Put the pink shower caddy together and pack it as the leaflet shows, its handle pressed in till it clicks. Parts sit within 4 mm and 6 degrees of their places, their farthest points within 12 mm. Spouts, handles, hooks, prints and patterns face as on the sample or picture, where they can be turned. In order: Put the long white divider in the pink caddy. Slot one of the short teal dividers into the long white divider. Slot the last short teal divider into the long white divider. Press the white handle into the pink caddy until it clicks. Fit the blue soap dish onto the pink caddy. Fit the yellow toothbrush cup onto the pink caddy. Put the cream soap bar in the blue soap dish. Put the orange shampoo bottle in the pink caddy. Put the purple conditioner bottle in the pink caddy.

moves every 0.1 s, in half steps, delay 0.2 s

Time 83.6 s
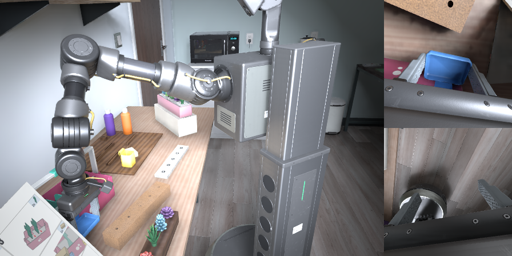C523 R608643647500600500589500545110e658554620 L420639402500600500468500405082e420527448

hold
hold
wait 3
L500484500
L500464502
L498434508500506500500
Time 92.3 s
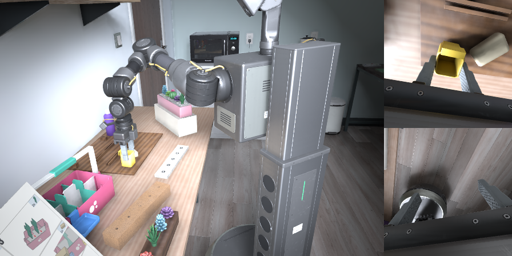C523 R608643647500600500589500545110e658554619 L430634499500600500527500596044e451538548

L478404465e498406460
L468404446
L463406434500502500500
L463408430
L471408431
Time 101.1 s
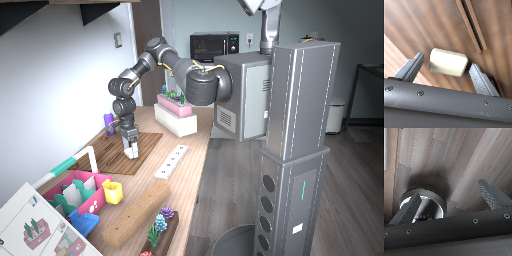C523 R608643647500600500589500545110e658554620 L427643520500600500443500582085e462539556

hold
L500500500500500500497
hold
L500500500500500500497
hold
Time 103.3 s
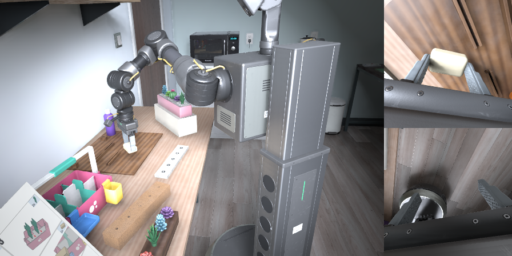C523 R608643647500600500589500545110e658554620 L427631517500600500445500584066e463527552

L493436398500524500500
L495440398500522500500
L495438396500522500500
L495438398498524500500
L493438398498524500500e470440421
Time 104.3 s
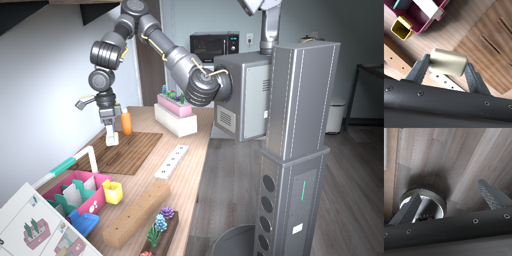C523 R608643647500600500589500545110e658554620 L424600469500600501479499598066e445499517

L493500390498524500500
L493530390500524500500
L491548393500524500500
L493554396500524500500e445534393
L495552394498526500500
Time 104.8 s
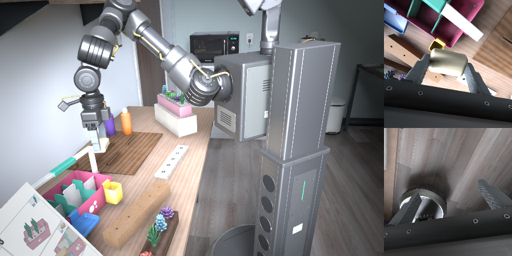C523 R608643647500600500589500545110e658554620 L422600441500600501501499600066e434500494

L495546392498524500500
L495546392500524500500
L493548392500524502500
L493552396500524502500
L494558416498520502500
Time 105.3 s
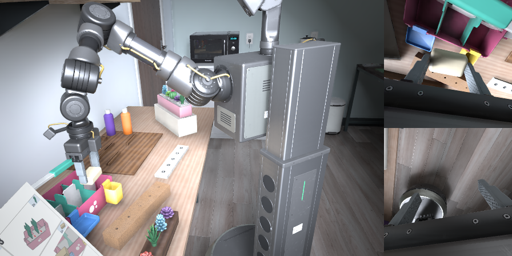C523 R608643647500600500589500545110e658554619 L421611418500600501519499598066e424510468

L497560440498514500500
L497550468
L499536486
L500518496500502502500
hold
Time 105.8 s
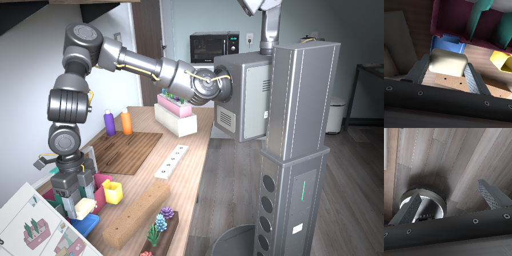C523 R608642647500600500589500545110e658554619 L420624402500600500531500595066e420522454

hold
hold
hold
L494508502
L490518504500498500500
L488526503
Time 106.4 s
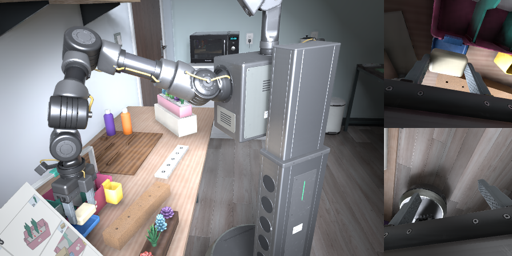C523 R608643647500600500589500545110e658554620 L420626402500600500532500595066e420522454

L492528504
L496526502
L500524502
L500520500
L500516500
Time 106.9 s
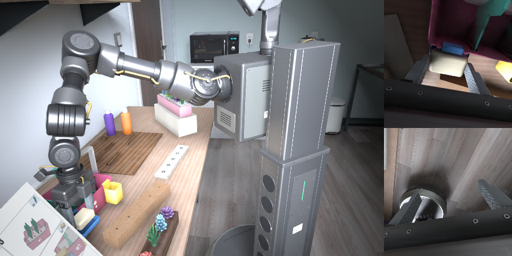C523 R608643647500600500589500545110e658554620 L418632402500600500531500595066e419526452

L500510500
hold
hold
hold
L500500500500500500523
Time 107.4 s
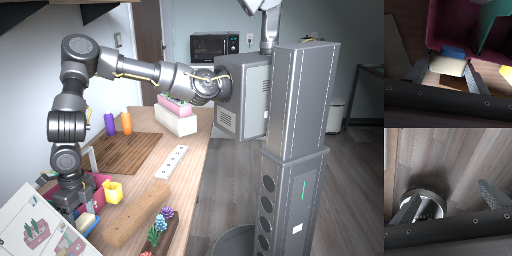C523 R608643647500600500589500545110e658554620 L418635403500600500531500595066e419527452

hold
hold
hold
hold
hold
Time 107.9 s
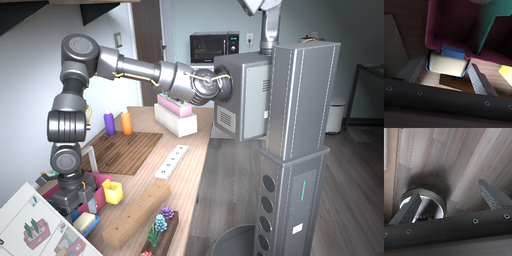C523 R608643647500600500589500545110e658554620 L418635403500600500531500595089e419527452

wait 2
L500484500
L500464502
L499434516e513452531
L498414534
L497410564
L498420586
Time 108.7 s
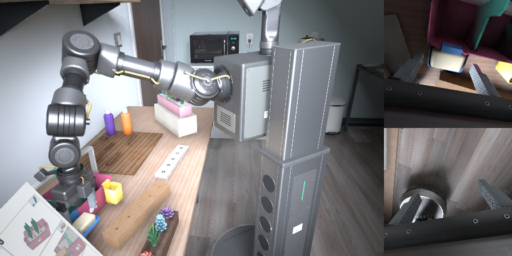C523 R608642647500600500589500545110e658554620 L417625405499600500531500595089e421520457

L495430602
L495434606
L495434608
L495434608
L495438610
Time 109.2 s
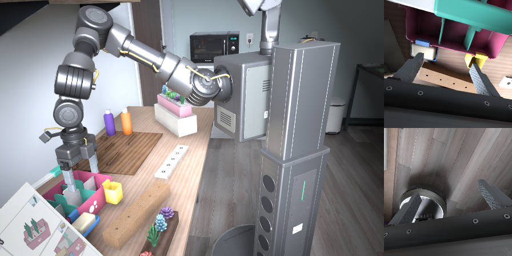C523 R608643647500600500589500545110e658554620 L416607428499600500531500595089e427505481

L495448614e557460601
L495466618e558472599
L494482620e554486595
L494496622e550500592
L494502624500502500500e550504588
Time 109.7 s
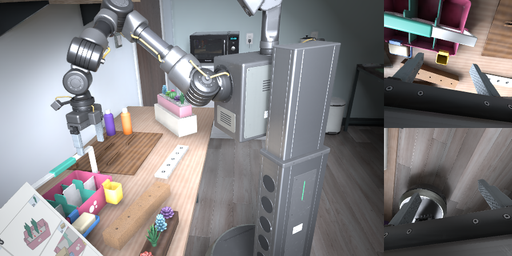C523 R608643647500600500589500545110e658554620 L415597453499600500531500595089e440498506

L492506624500508500500
L494506624502516500500
L494506626502524500500
L494506624502532500500
L494508624500536500500
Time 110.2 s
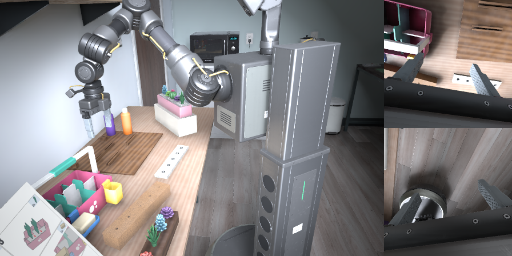C523 R608643647500600500589500545110e658554620 L414597485500600500540500592089e453500527

L494510624500538500500
L494510626500540500500e546518548
L494508624502538500500
L492508624502540500500
L492508624502538500500
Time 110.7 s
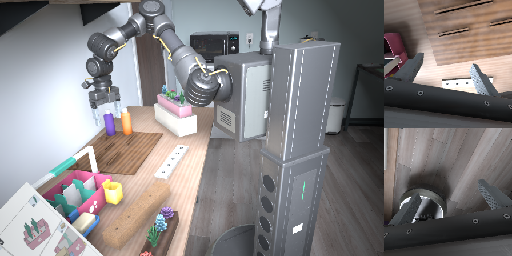C523 R608643647500600500589500545110e658554620 L412600515500600499566500575089e464505540

L492510624502538500500
L494510624502538500500
L494508624500540500500
L494508624500538500500
L492508624502538500500e496522510
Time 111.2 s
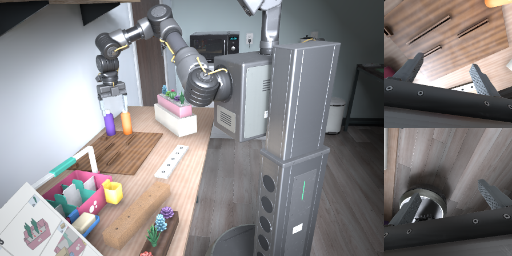C523 R608643647500600500589500545110e658554620 L411602542500600500585500553089e470511548

L492508624502538500500e486524505
L492508624502538500500e476528503
L492508622502538500500
L493508612502534500500
L491508598502530500500
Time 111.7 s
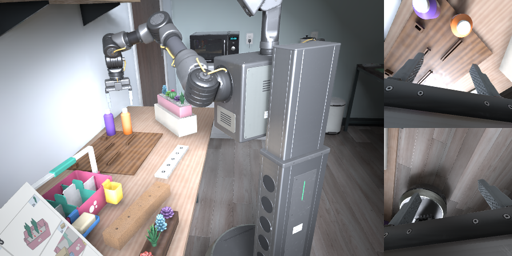C523 R608642647500600500589500545110e658554619 L410604574500600499598500521089e466518550

L493506570502522500500
L496504544502514500500
L497500520
hold
hold
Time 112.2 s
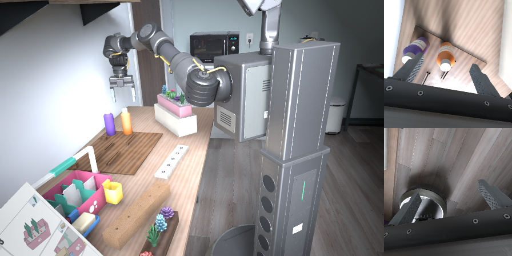C523 R608643647500600500589500545110e658554619 L409605590500600500600500505089e457525548

hold
hold
hold
L501500488500496500497
L501500474500490500496
L504502460500482500500
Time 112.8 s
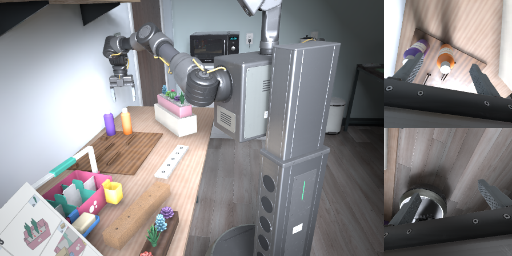C523 R608643647500600500589500545110e658554619 L409605589500600500600500506089e458525548

L504508454500478500497
L504524464498482500500
L501540480498490500497
L498548494
L498544500500500500497
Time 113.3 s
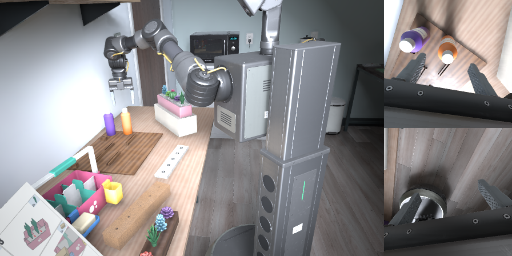C523 R608643647500600500589500545110e658554619 L410609581500600500598500519079e463524551

L500532500
L502522500500500502497
L500512498
L500506498500500500497
hold
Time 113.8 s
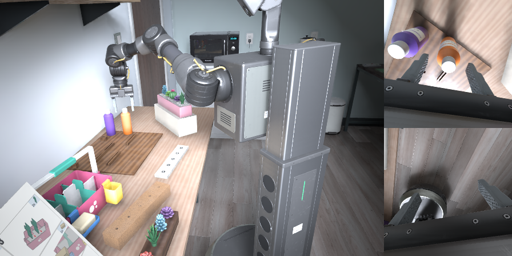C523 R608643647500600500589500545110e658554619 L409617581500600499598500519073e463528553

L500500500500500500497
hold
L502500500500500500497
hold
L500500500500500500496
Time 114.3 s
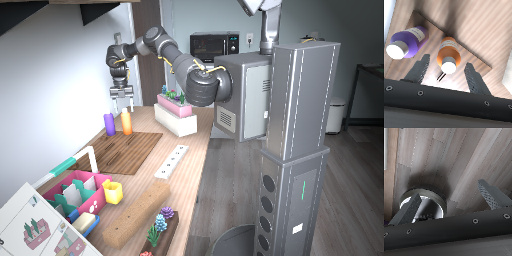C523 R608643647500600500589500545110e658554619 L409617581500600499598500519064e463528553

hold
L500498500500500500496
hold
L500498500500500500496
hold
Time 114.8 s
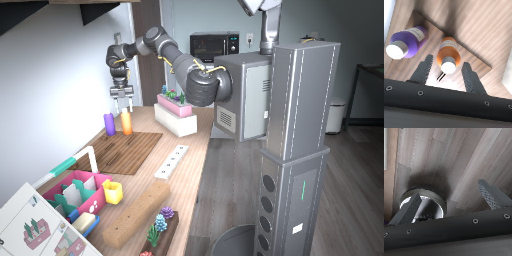C523 R608643647500600500589500545110e658554619 L409617581500600500598500519052e463528553

L500500500500500500496
hold
L500500500500500500496
hold
L500500498500500500496
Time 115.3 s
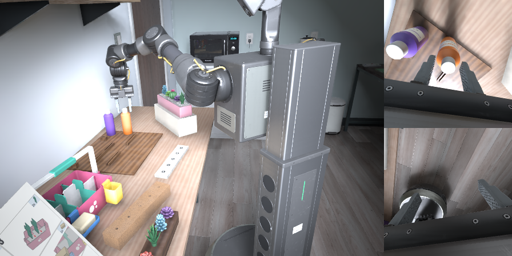C523 R608643647500600500589500545110e658554619 L409617581500600499598500519044e463528553

hold
L500500500500500500496
hold
L500500500500500500496
hold
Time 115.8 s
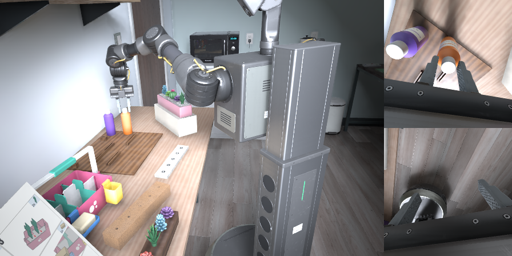C523 R608643647500600500589500545110e658554619 L409617581500600499598500519036e463528553

L500500500502500500496
hold
L500500500500500500496
hold
L500500498500500500496
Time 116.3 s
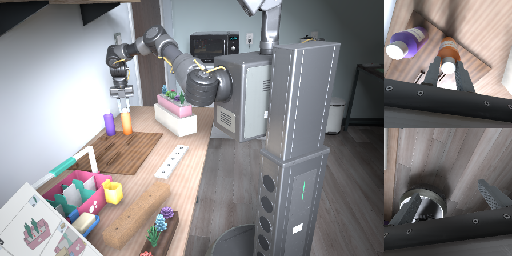C523 R608643647500600500589500545110e658554619 L409617581500600500598500519025e463528553

hold
hold
hold
L500484500
L498466496500496500500
L495438480500484500500
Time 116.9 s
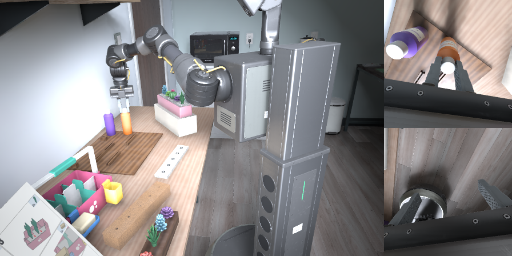C523 R608643647500600500589500545110e658554619 L409616581500600500598500519025e463528553

L492424452500468500500
L486434419500446500500
L481456393500428500500
L477478381500418500500e499450470
L476484379500414500500e492452466
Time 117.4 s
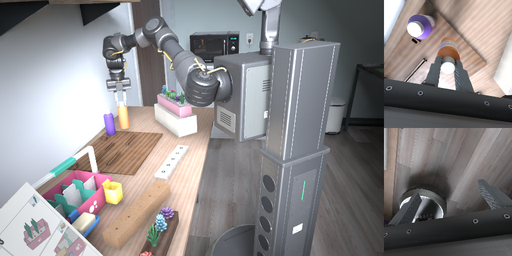C523 R608643647500600500589500545110e658554620 L407603568500600500587500549025e464516548

L478484379498416500500e486456461
L478482377498416500500
L480482377500416500500
L478482377500414500500
L478482379500416500500
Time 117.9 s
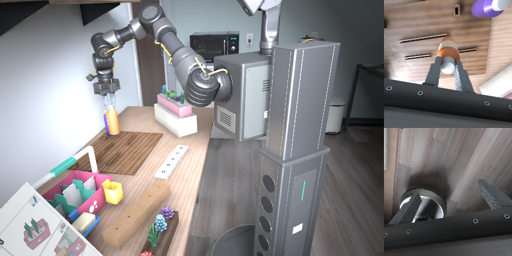C523 R608643647500600500589500545110e658554619 L402600542500600500542500591025e461506539

L478484379498416500500
L478484377498416500500
L478484379500416500500
L478482377500416500500
L478482377500416500500e464472420
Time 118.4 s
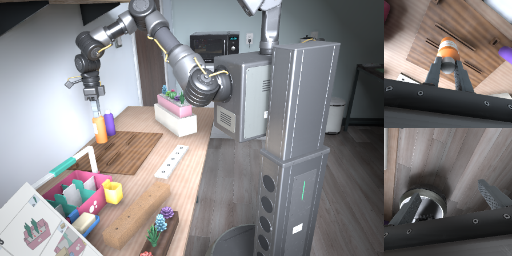C523 R608643647500600500589500545110e658554619 L396597513500600500473500596025e453499525

L478482379498416500500e466474418
L477484381500416500500
L478486379500414500500
L478488379500416500500
L476492377498416502500
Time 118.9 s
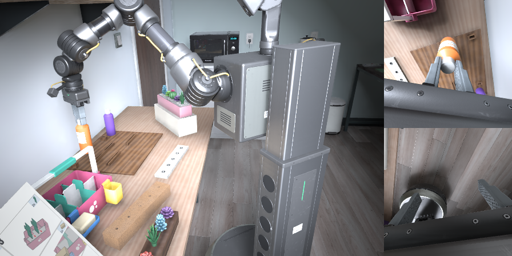C523 R608643647500600500589500545110e658554620 L391593484500600500417500556025e444494505

L478496377498416500500
L478496379500416500500
L480496379500416500500
L478494377500414502500
L478492379500414502500
